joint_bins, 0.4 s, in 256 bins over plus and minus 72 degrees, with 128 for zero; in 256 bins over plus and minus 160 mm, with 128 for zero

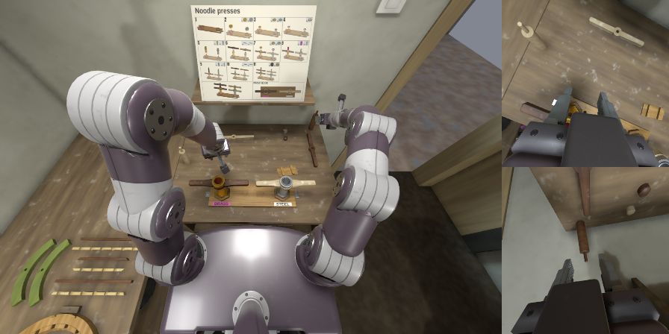R joints 22 41 31 56 72 19 93, 691 -366 162, 74 3 -67, -4 100 1, 49. L joints -15 20 -5 134 -51 14 78, 440 134 195, 40 10 -91, 26 -97 1, 50. Torso joints 659. Base. Head 0 57. Camera 13 -1 761, 54 0 -84, 0 -100 0

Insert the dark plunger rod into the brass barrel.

126 149 118 112 128 127 130 133 164 145 120 106 203 145 24 136 128 128 128 128 128 128
